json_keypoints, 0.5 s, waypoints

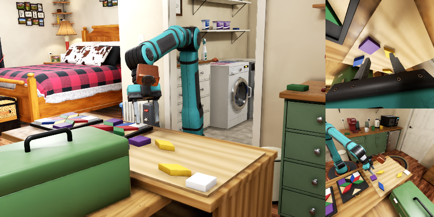R 678 374 974, 20 41 -89, -89 45 0, 54. Camera 1342 1218 1250, -64 -74 -22, -75 66 -2
{"arm": {"points": [653.5, 325.3, 1080.3, 710.9, 357.9, 973.5, 644.9, 391.0, 973.7]}}

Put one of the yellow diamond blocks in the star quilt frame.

{"arm": {"points": [655.2, 408.3, 1046.8, 711.7, 442.8, 940.1, 644.7, 473.8, 940.2]}}
